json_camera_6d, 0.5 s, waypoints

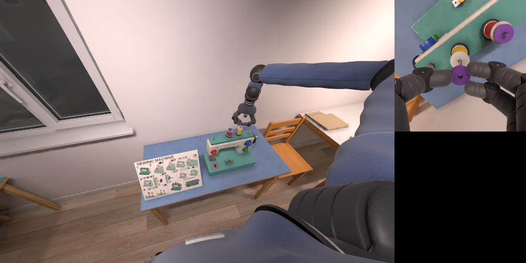R 316 -53 936, 1 66 75, -90 -32 29, 17, tips 0 -22 159, 15 17 160, -15 17 160. Base. Head -20 45. Camera 1745, 0 -70 -71
{"arm": {"position": [0.316, -0.053, 0.936], "rotation": [-0.430, 0.677, -0.598, -0.903, -0.319, 0.289], "gripper": 0.017, "thumb": [0.000, -0.022, 0.159], "index": [0.015, 0.017, 0.160], "middle": [-0.015, 0.017, 0.160]}, "base": [0.000, 0.000, 0.000], "head": [-0.349, 0.784]}

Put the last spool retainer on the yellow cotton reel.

{"arm": {"position": [0.314, -0.039, 0.944], "rotation": [-0.431, 0.685, -0.587, -0.902, -0.330, 0.277], "gripper": 0.002, "thumb": [0.000, -0.018, 0.157], "index": [0.015, 0.015, 0.158], "middle": [-0.015, 0.010, 0.156]}, "base": [0.000, 0.001, 0.000], "head": [-0.339, 0.781]}
